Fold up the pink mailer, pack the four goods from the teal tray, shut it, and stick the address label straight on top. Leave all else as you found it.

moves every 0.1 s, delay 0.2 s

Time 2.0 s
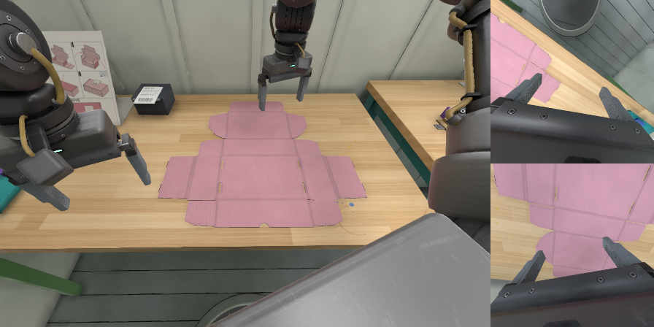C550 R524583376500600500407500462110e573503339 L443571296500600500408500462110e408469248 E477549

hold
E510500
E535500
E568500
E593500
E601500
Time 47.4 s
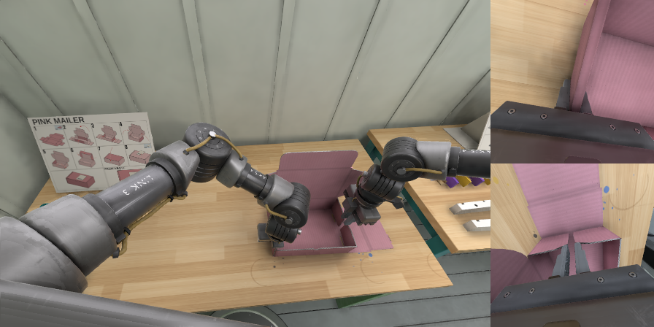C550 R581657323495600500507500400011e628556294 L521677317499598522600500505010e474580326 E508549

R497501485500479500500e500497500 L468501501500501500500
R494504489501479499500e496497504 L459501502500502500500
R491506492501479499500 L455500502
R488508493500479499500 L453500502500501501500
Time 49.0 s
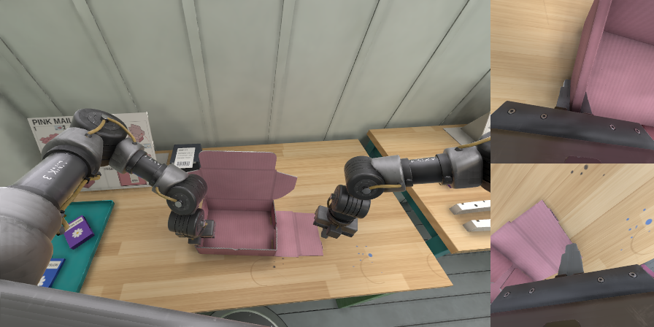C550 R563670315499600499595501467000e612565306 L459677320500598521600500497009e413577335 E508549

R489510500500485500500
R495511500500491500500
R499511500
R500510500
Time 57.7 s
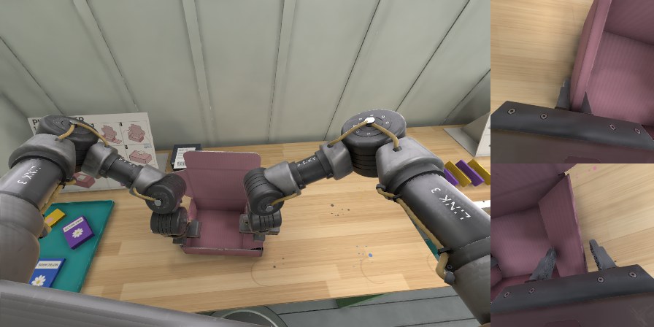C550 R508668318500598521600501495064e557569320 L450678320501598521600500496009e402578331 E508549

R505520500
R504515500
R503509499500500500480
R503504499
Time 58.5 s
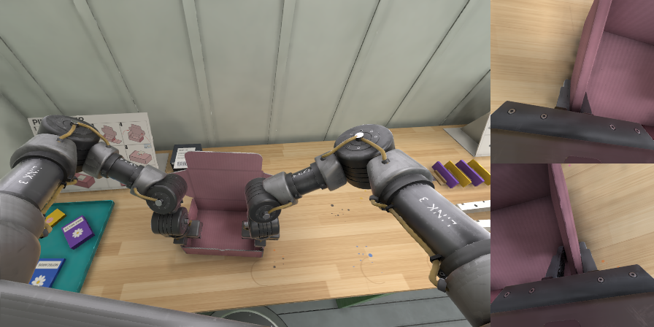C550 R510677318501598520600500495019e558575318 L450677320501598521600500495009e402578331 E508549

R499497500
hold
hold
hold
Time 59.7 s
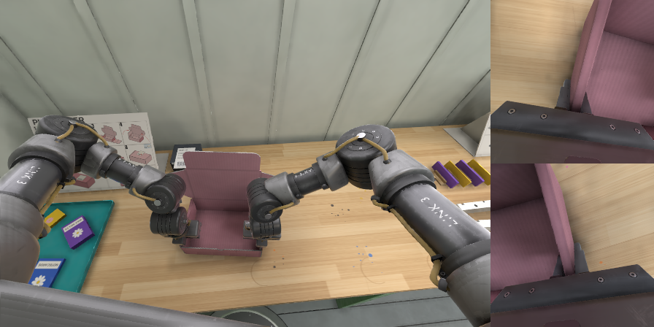C550 R511677318501597522600500495009e559576318 L450678320501598521600500495009e401578331 E508549

R500509499511499499500e494517496
R500509499511499500500e495521494
R500509499510499500500e495519494
R500509498509499500508
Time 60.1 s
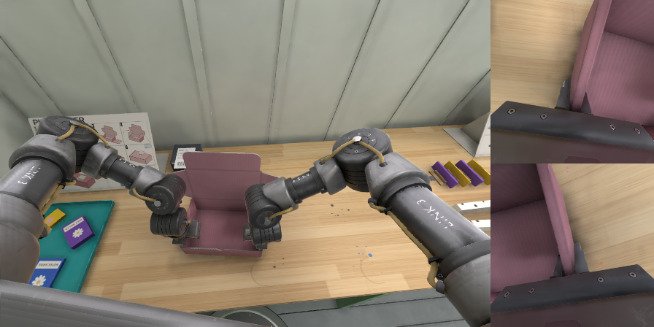C550 R511677318502596529600500495010e558577318 L450677320501598522600500495009e401578331 E508549

R500508498504499500500
R500506498496499500500
R500505499493499500500
R500503500
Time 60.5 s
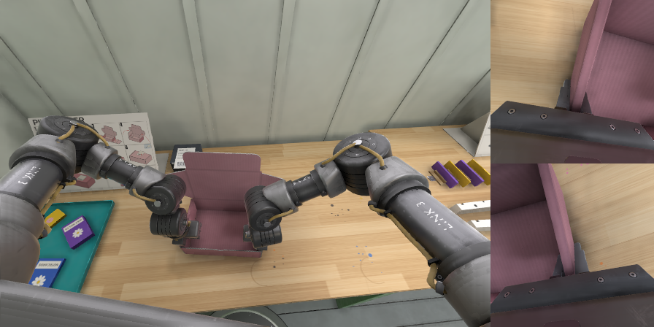C550 R511677318501596529600500495010e559579317 L450678320501598521600500495009e401578331 E508549

hold
R500502501499500500500
hold
hold
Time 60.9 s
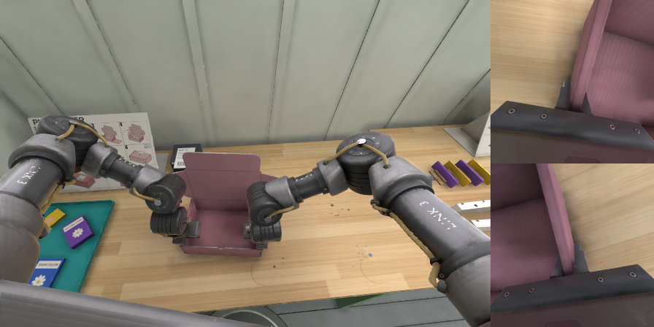C550 R511678318501597525600500495010e560579317 L450678320501598521600500496009e401578331 E508549

hold
R500499500499500500490 L501498500
R500496500499500500517 L501496500500500500517
R500496500500500500500
hold
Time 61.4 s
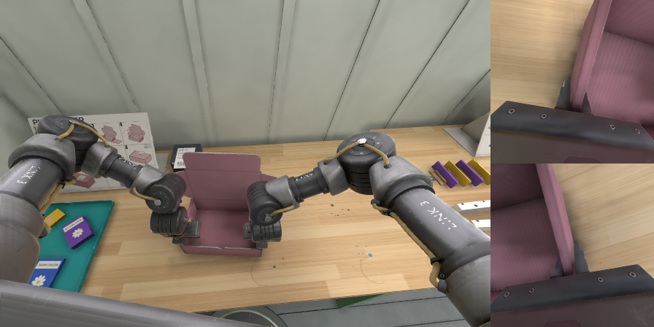C550 R511677318501597524600500495009e560578317 L450677320501598520600500496009e401577331 E508549

hold
hold
hold
R500499500500500500504 L500499500500500500504
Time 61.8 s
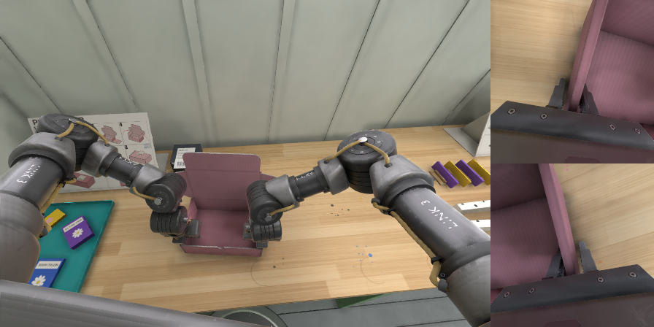C550 R511677318501597524600500495027e560578318 L450677320501598521600500496026e402577331 E508549

R500493500 L500493500
R500485500 L500484500
R500474500 L500469500
R501465500e500470507 L499455500500500500529
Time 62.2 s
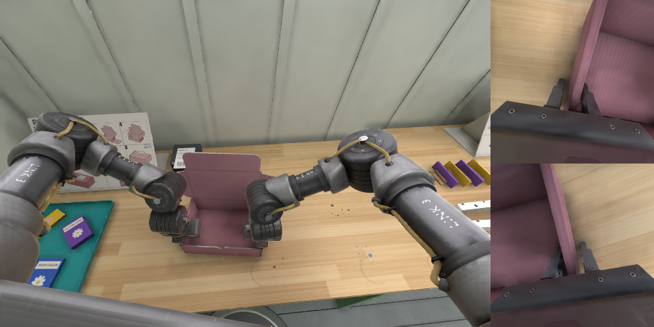C550 R511674318501597524600500495031e560576318 L450674320501598521600500496030e402575332 E508549

R501458500e494454508 L489447502
R502456500499502500530e495451506 L476448504499500500540
R504465500498510502500e502462503 L455467502497500500540
R505477501497520504500e506472502 L438491497496500501530
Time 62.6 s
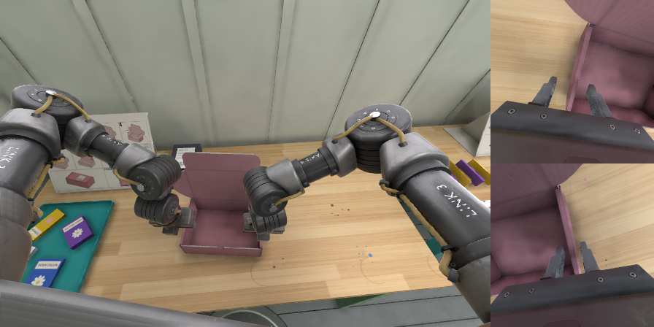C550 R511657318501597524600501495031e558560321 L445654321501598520600500496072e396557333 E508549

R507485502496528506500e509480502 L430505488496499500500
R508488502495532507500 L431508480496499500500
R511490501495534508500 L433509474496499500500
R512490501496534508500 L436509473496500500500
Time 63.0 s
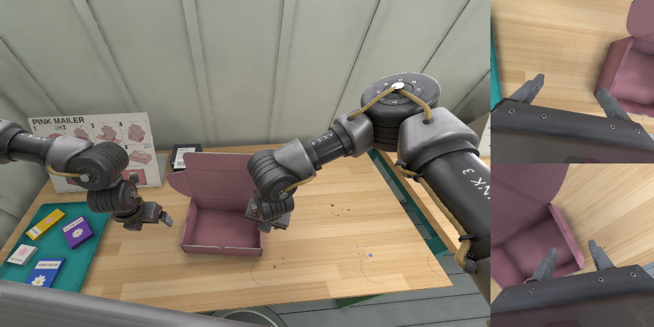C550 R514649318501598519591507459061e564551321 L419653317501599515600500496102e364556309 E508549

R512490502496534507500 L435508472497500501500
R512490502495534507500 L432509473497499501500
R511490502495534508500 L431509473496499500500
R511491502495534508500e527498496 L432509473496499500500
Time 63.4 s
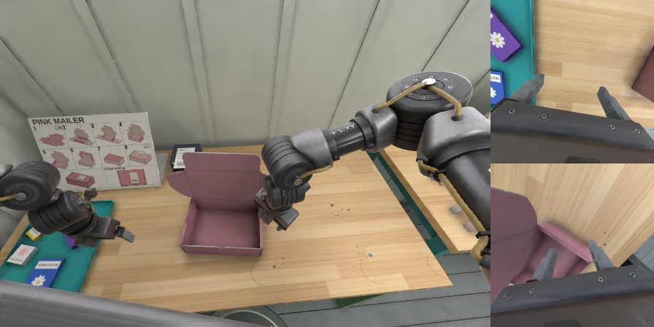C550 R518646319498599514565512425061e571551321 L395656308500599510600500497102e347557284 E508549

R510492502496531507500e522497496 L435508474497500501500
R509492502496528506500e520498496 L434509474496500501500
R506495501498517504500e515500497 L435509474496500501500
Re505498499 L439509476497499500500
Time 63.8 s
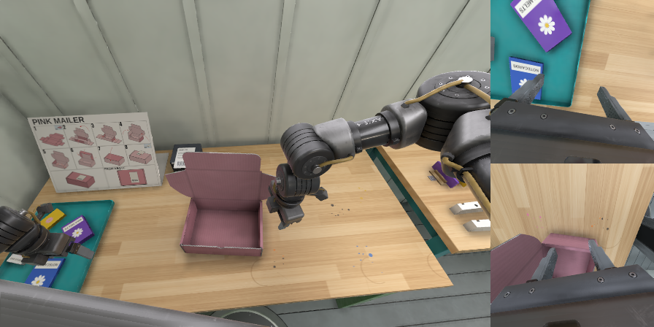C550 R523641320492599509518511402061e583549319 L363660296500600504600500498102e339556249 E508549

R500500500 L451507481498499500500
R500500501500500500500 L465505486498500501500
L482502493
R501500500
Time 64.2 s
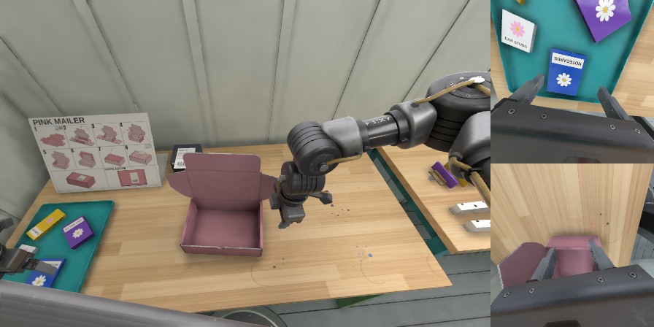C550 R524641320492599509513510401061e585550319 L344663288501600501600499499102e339555241 E508549

hold
hold
hold
L500513503500500500503
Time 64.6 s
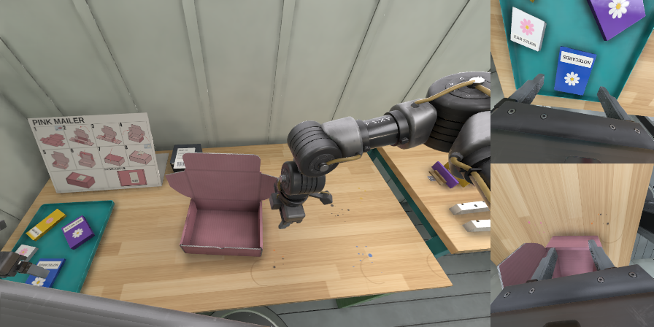C550 R523641320492599509512510401061e585550318 L341663287500600500600500498102e339555240 E508549

L501526505
L501532505500501500500e499502533
L500530503e500500533
L500520501
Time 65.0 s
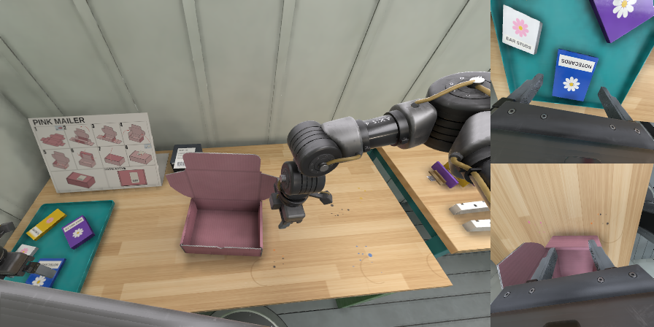C550 R523641320492599509512510401061e585550318 L341672289500600500600500498105e339555248 E508549

L501510500500500500461
hold
hold
L500500500
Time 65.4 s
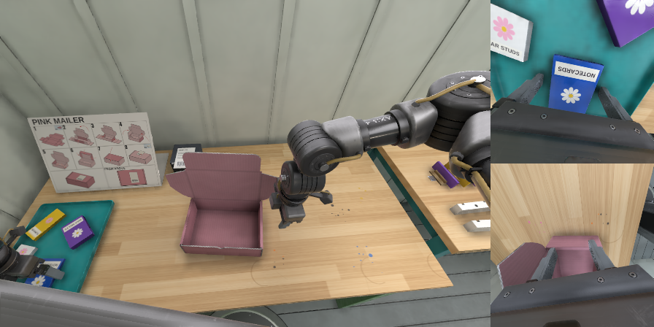C550 R523641320492599509512510401061e585549318 L341677289500600499600500497098e339556255 E508549

hold
hold
L500498500
L500487500
L501472500
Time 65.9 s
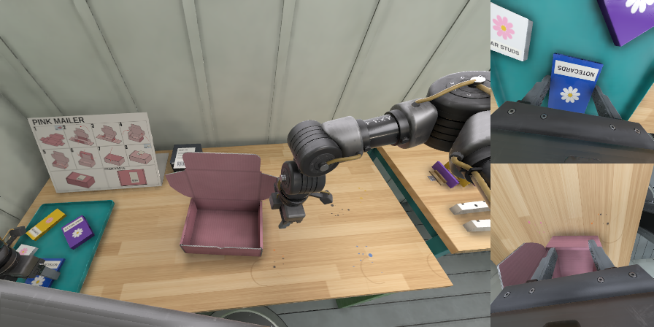C550 R523641320492599509512510401061e585549318 L341677289500600500600500497078e339556255 E508549

L504454501
L512444504500498500500
L530453511500490500500
L549471519500481500500
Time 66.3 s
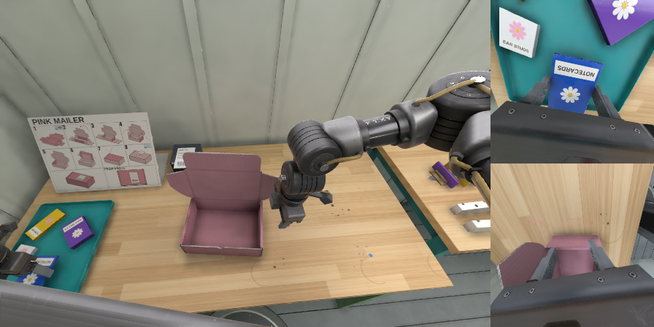C550 R524641320492599509512510401061e585549318 L342667289500600500600500497078e339553246 E508549

L561487525499477500500
L565495526499477499500
L566498525500477499500
L567497525500477499500
